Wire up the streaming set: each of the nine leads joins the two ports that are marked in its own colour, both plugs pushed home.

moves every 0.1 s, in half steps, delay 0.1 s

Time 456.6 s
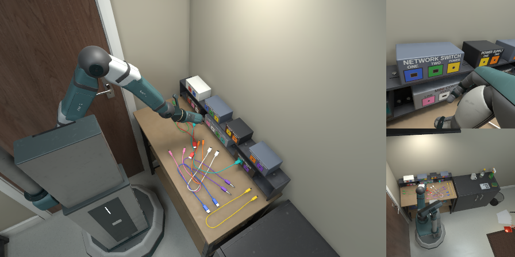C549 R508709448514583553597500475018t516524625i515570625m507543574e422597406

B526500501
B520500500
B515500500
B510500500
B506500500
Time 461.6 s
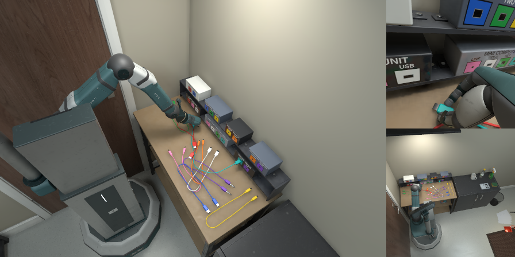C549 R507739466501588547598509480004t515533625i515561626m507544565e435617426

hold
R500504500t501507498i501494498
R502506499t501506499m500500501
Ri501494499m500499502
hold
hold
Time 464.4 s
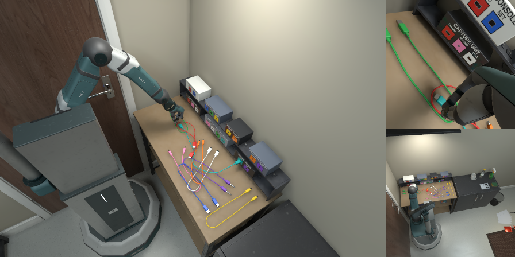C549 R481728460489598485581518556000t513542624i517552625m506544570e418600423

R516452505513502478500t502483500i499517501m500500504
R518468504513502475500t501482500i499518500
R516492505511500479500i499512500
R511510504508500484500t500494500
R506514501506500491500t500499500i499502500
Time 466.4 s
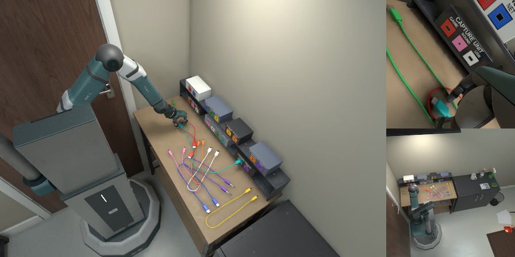C549 R488739462507599491580500559018t515524624i515571626m506544574e427608427

Ri500494500
Rt500503501i500494500
Rt500503500i500494499
Rt500504500i500493499
Rt500505500i500494500
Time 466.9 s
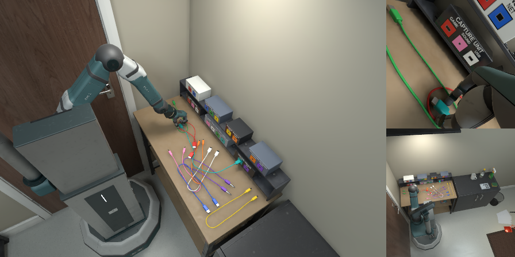C549 R488739462507599491580500559008t515529624i516561625m506544574e427608427

hold
Rt501505499i501495499
Rt501512497i502488496m500500497
Rt501517495i503484494
Rm500500497
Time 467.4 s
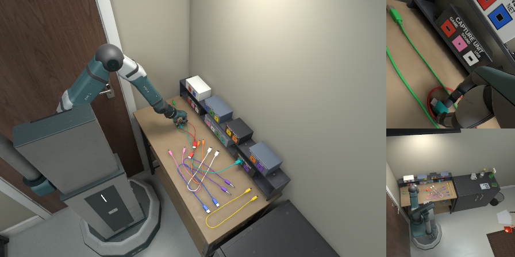C549 R488739462507599491580500559005t515531625i516558626m506544572e427608427

Rm500500497
Rm500500497
Rm500500497
R500502500t502514496i502486495m500500497
R500506500t501512496i501488496m500500497
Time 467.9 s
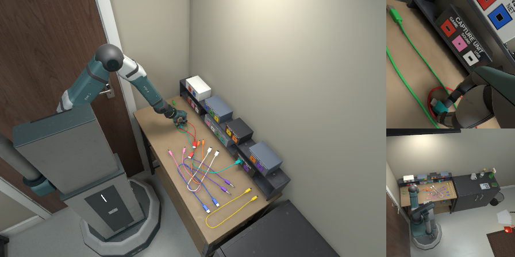C549 R488739462507599491580500559004t515532625i516558626m506544568e427608427

R500508500499498498500t501511497i501490497m500500497
Rt501510497i501491497m500500497
Rt501509498
Rt501508498i502492498
Ri501492498m500500501
R499504498t501510498i502490497
R493490498496496501500t502518494i503482493m500500502
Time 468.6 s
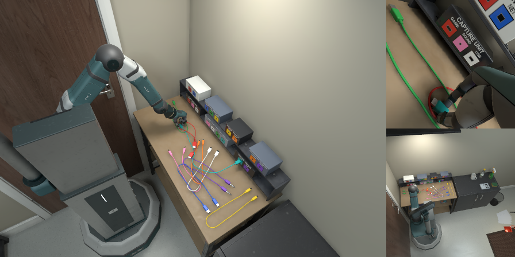C549 R488739462508599490580500560005t515532625i516559626m506544564e427609427

R486472498490488503500t503526490i505474488m500500501
R475464497482478503500t503528489i505473487m500500499
R464468495475468504500t502519492i503482491
R459476496471458505500t503519492m500501498
R459482496469454506500t500499502i499503503m500499510
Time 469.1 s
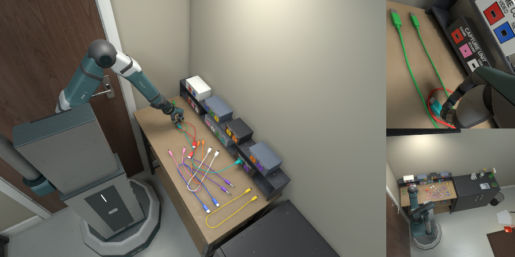C549 R481731460510596475563514577000t515541622i518549623m506545564e419602425

R472490496479470506500t500500502i499502502
Rt500501501i499500501
Ri501497499
R500500500500500500500t502511496i502489496m500500499
R504478502504508499500t501507497i501493497
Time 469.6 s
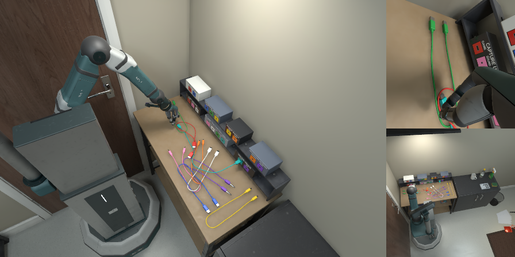C549 R477730459511594467551523583000t515540624i517551625m506543574e417600425

R510448503510518500500t501495499i499506500m500500499
R515436504517530500500t500485500i498517500m500500501
R520444503524540499500t500483501i498519501
R524462502527542499500t500487501i499515500
R523478500526538501500
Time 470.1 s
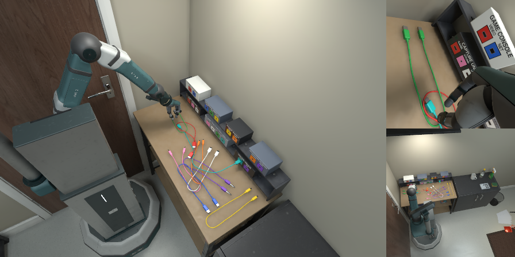C549 R481718460505598480571511570013t515527624i515566626m506543574e411595420

R520494500523532500500
R517506500520528500500i500501500
R513520498513520500500
R508530497507512500500
R504524499504506499500
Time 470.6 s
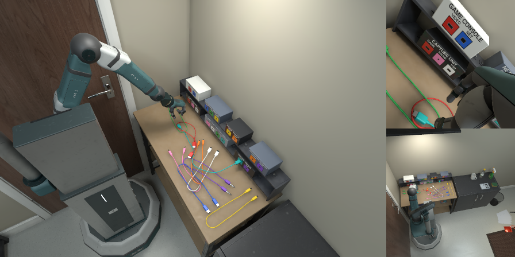C549 R485720461501600497587501550019t515523624i515571625m506543574e414597420

R500510500
hold
hold
R500524500
R500550500499498498500
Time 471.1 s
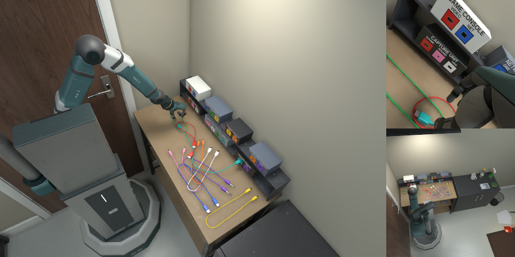C549 R485721461502600498587500549020t515523624i515571625m506543574e416598421

R501560502497496500500
R500556500
R499544498
R500534500
R500526500
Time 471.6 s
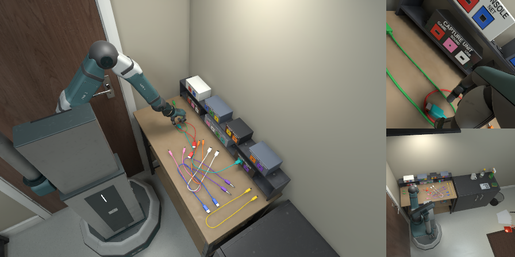C549 R485736461501600496586501551020t515523624i515571625m506543574e425606426

R500518500
R500508500
hold
hold
Rt500506500i500496500
hold
